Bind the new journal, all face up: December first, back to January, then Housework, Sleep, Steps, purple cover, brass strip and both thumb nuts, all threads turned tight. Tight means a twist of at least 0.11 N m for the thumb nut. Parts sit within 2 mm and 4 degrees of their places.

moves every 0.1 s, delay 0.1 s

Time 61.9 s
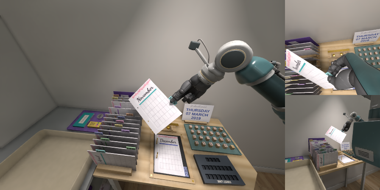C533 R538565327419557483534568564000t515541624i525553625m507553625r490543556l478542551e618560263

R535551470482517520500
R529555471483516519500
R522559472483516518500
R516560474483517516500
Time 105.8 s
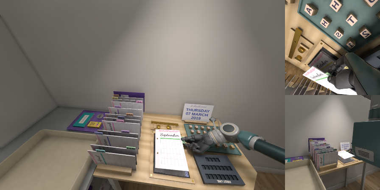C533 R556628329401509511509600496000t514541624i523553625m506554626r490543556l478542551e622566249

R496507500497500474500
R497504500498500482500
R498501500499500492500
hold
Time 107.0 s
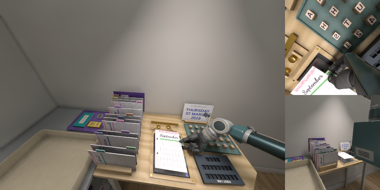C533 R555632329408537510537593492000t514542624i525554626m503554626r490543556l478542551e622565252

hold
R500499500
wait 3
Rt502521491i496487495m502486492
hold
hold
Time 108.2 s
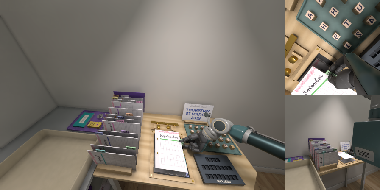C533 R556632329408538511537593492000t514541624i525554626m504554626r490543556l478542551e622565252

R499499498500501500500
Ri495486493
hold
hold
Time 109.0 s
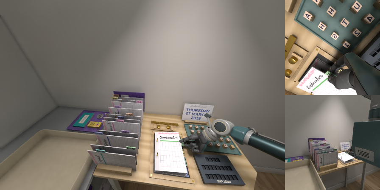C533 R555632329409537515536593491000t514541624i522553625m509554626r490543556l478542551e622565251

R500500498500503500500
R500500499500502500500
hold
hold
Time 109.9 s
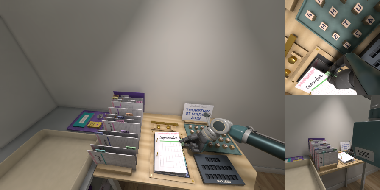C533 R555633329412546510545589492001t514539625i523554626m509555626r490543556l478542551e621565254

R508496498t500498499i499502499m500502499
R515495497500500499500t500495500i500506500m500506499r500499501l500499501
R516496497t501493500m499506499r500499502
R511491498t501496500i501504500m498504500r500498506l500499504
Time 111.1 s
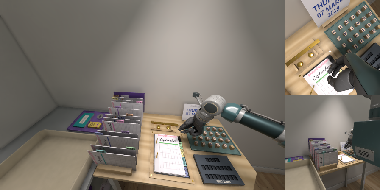C533 R548609338429570499568569525004t516539623i523558625m506558625r490540566l479539559e615557269

R457462526510486488500t500502500i500499500m500499500
R456462526510486489500t499495502i501501501m500502501
R455464525510486489500
R454465524510486488500i500501500e462476536
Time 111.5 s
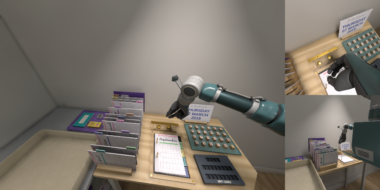C533 R531593350443582497571551549005t515538624i524558625m506558625r490540566l479539559e602549287

R453466524511486488500e458474533
R451468524511486488500e455475530
R451471525511485487500e452478527
R449475526512484486500e449480524
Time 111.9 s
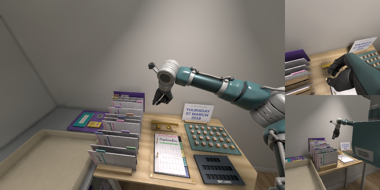C533 R512580361459591499565530569008t515535625i524558625m506559625r490540566l479539559e583538300

R447480526512483486500e447483521
R445487525512483485500e445487518
R445493526513482485500e445492515
R445502525513482485500e446498512
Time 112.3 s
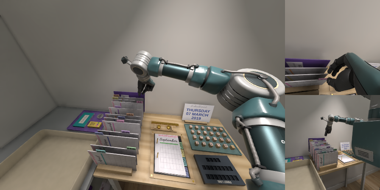C533 R491573372479597507549504587008t515535625i524558625m506559625r490540566l479539559e560532308

R446508523512482485500e447503510
R451513519511483486500e451507508
R457515514510485487500e459510505
R466514509509487490500e469509503
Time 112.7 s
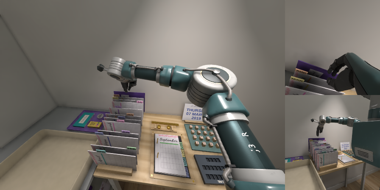C533 R468577383498598521521480596008t515535625i524558625m506559625r490540566l479539559e540533311

R475511505507490492500
R487507501504494496500
R495503499502498499500
hold
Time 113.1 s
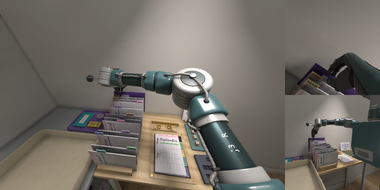C533 R462580384503596527510472596008t515535625i524558625m506559625r490540566l479539559e534535311

hold
R500500499
hold
R501500499
hold
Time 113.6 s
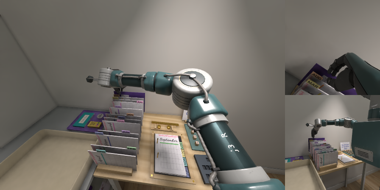C533 R462580385503596528510472595008t515535625i524558625m506559625r490540566l479539559e534535311

hold
hold
R489502499e489509502
R480506499e480517503
R478512499e481522503
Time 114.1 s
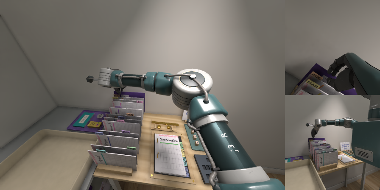C533 R459581385503596528510472596008t515535625i524558625m506559625r490540566l479539559e530538312

R484515500e487524503
R493515500e491521504
R498512499e497517503
R500507498500500500500e500512502
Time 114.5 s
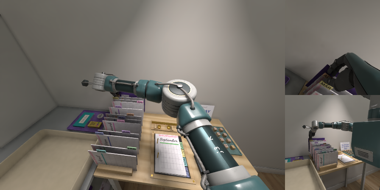C533 R454587385503596528510472596008t515535625i524558625m506559625r490540566l479539559e527546313

R500503498e500508501
R500501499e498506501
hold
hold
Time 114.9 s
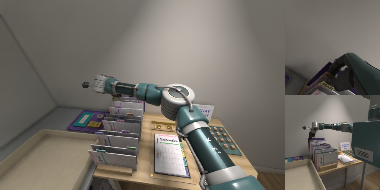C533 R454588385503596527510473596007t515536624i524558625m506559625r490540566l479539559e527548313

Rt500503500i500498500m500497500
Rt500505500i500496500m500495500
Rt500505500i500495500m500495500
Rt500505500i500495500m500495500
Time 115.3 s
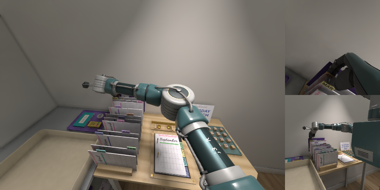C533 R454588385503596527510473596002t515539625i524556625m506555625r490540566l479539559e527548313

Rt500503499i500499499m500499499
Rt501511496i499496498m500496497r500500499l500500499
Rt502520492i498493497m499492495r500500497l500500497
Rt503524489i497489495m499489494l501500497
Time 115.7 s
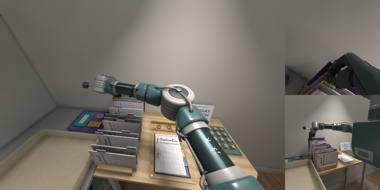C533 R454588385503596527510473596000t515541625i524555625m507555625r490540565l479539559e527548313

Rt503522490r500500497
Rm499488494r500500497l501501498
Rt503521491l500500498
Rr500500497l500500498
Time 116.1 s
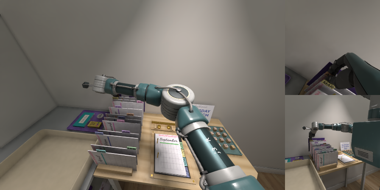C533 R454588385503596527510473596000t515542624i523555625m507555625r490540561l479540555e527548313

Rl500500498
Rr500501497l500501498
hold
hold
R501499498i498489496r499501498l500501498
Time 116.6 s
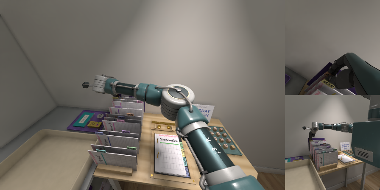C533 R454588385503596527510473596000t515542624i523554625m507554625r490541558l479540553e527548313

hold
R500499499
Rr500502499
hold
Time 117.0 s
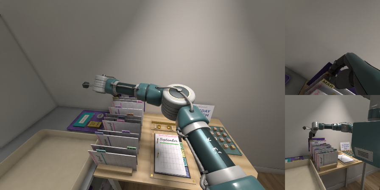C533 R454588385503596527510472596000t515542624i523554625m507554625r490542556l478541551e528548313

R503499498
R510499497
R516499497
R518500498
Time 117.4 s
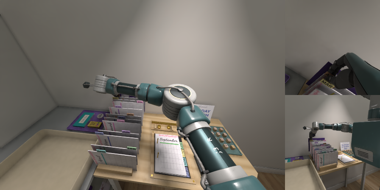C533 R458588384503596527510472596000t515542624i523554625m507554625r490543556l478541551e532548314

R518500497
R517500497
R512499498t501511496i499495498m499494497
R505499498t500499500i500499500m500499500
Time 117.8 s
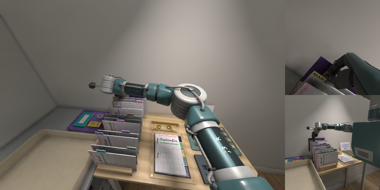C533 R464588384503596528510472596000t515542624i523554625m507554625r490543556l478541551e539548314

Ri500501500m500501500
R499500499t500499500i500502500m500502500
Rt500499500i500502500m500502500
Rt500498500i500503500m500503500
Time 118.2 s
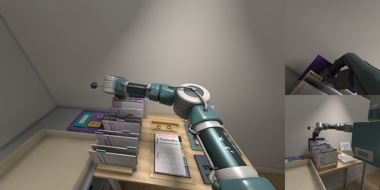C533 R465588384503596527510472596002t515539624i523557625m507556626r490543556l478541551e539548314

hold
Rt500498500i500501500m500501500r500498502l500499501
Rt500498500r500499504l500499503
Rr500497504l501498506
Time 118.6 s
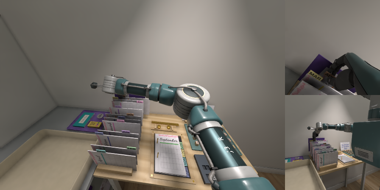C533 R465588384503596527510472596007t514537624i523559625m507559626r490542557l478541551e539548314

R500500498501500500500m499500500r500499505
R500502498503500499500l500500502
R500504498504500499500r500500502l500500502
R499504498505500500500r500500502
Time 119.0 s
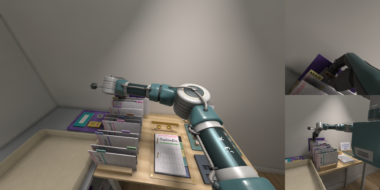C533 R465589383504595530510470595008t514536624i523559625m506559626r490541562l478540556e539549314

R499503498504500500500r500500502
Rr500500502l501500502
Rr500500502
Rt501503500i501497500m500497500
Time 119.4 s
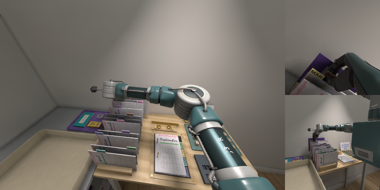C533 R465590383503594534510466593008t514536624i523559625m506559626r490541565l479539559e540549315

Rt501505500i501495500m500495500
Rt500505500i500494500m500494500
Rt500505500i500494500m500494500
Rt501508497i499496498m500497498
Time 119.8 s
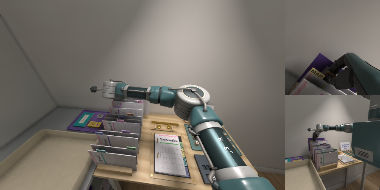C533 R465590383503594534510466593000t515539625i525554627m506554627r490541566l479539559e540549315

Rt502517493i498493496m500494495r500500497l500500498
Rt503524489i497490495m499491494
Rt503521490i497490495m499490494r500500497l501500497
Rt502521491i497488495m499488494r500500497
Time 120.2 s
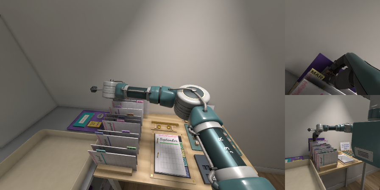C533 R465590383503594534510466594000t515542624i524554625m506554625r490541563l479539557e540549315

Rl501501498
Rr500500497l500500498
R500497499
R500488500496500500500t503521491r500501497l500500498e497491499
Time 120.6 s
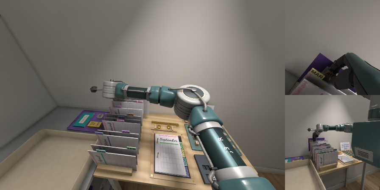C533 R465590383503594534510466594000t515541624i524554625m507554625r490540560l479539555e540549315

R500477501489500501500
R501467503480500502500r500501498l500501498
R504462503475500502500
R510452501481500502500r499501498l500501498
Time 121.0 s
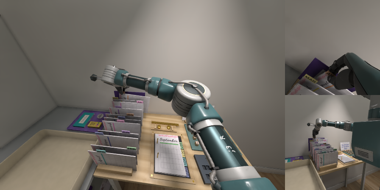C533 R466578384501600509511491599000t515541624i524553625m507554625r490541557l479540552e535543313

R516443497490500501500
R521438495e502469491
R524438495499500501500e504469490
R528442495496503504500e504473490
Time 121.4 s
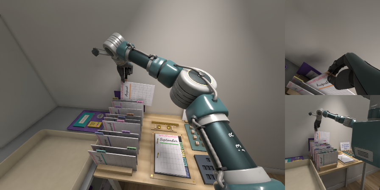C533 R474553383500600500511500599000t515541624i524553625m507554625r490542556l478541551e535530310

R534449493491507508500e504477491
R544466487487511511500e521486494
R556484481484513514500
R563499479483514514500i497491496r500501500l500501500
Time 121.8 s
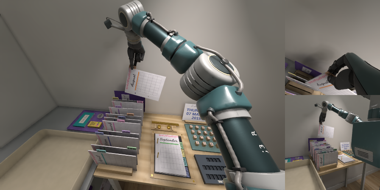C533 R492538378483597484523520595000t515541624i524553625m507554625r490542556l478541551e546524307

R564509479483514513500
R560518479483515513500e557521495
R557525478483516513500e559520489
R554533479483516513500e558519483
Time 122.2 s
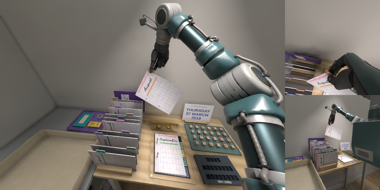C533 R519545367456584467536550578000t515541624i523553625m507553625r490543556l478542551e570532305

R552540479482517514500e555525481
R547546480481518514500e549534481
R542550479481519514500e545539479
R537553478482519514500e543540474
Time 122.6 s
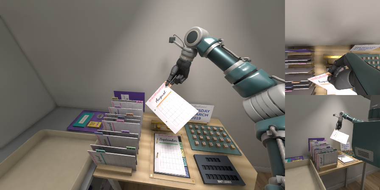C533 R537564359431562463541576551000t515541624i523553625m507553625r490543556l478542551e592545295

R534555476483519514500e541540468
R531556474483520514500e538536464
R528556473483520514500
R525555472484520514500
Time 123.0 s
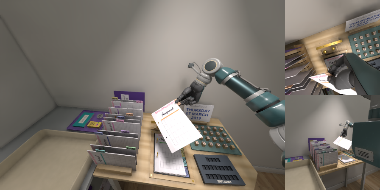C533 R548584350413540472534591523000t515540624i523553625m507553625r490543556l478542551e608561280

R523556471485521514500
R518551474486521514500
R512545479487519513500t503523490i499492497
R504534487489515511500
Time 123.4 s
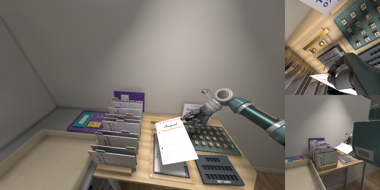C533 R556607340401515497515599492000t515540624i523552625m507553625r490543556l478542551e617569263

R500524493492511508500
R498512497496506504500
hold
Ri498494498
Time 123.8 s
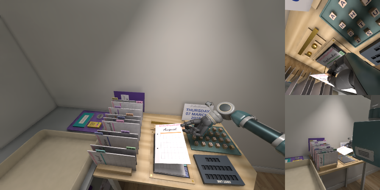C533 R556611340401509504509599486000t515540624i524552625m507554625r490543556l478542551e619571259

hold
hold
hold
R498499499
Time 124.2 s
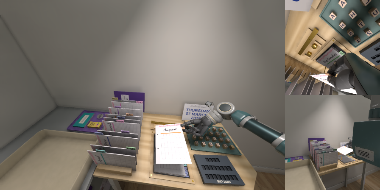C533 R556611340401510504509599486000t515540624i523553625m507554625r490543556l478542551e619571259

hold
R498499499
hold
hold
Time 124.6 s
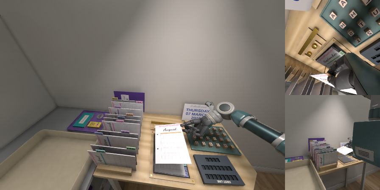C533 R555611340401510504509599486000t515540624i523553625m507554625r490543556l478542551e619571259

R499509499501500503500
R499519498501500505500
R500525498502501506500
R501524498502501505500
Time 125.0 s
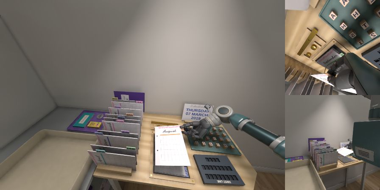C533 R555618339400504504503599488000t515540624i523553625m507554625r490543556l478542551e618574259

R501522498503501504500
R501518498503501502500
R502511499
R502505499501500500500
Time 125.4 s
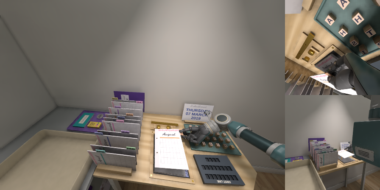C533 R556625339400500505499600492000t515540624i523553625m507554625r490543556l478542551e618577258

R502503499
R501502498
R501501499
R500500499
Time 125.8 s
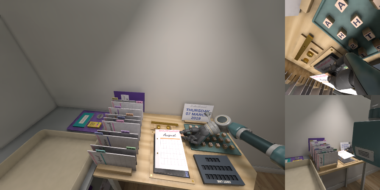C533 R557626339400500505499600492000t515540624i523553625m507554625r490543556l478542551e618577258

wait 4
R500499499
R501499499
hold
hold
R500503499499500494500
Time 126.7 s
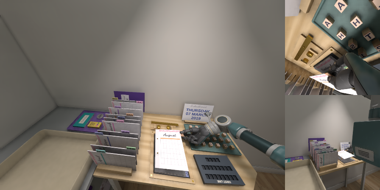C533 R558627339400500505500600492000t515540624i523553625m507554625r490543556l478542551e618577258

R499506499498501488500
R498506500498503485500
R498505499498504485500
R497505498497504482500
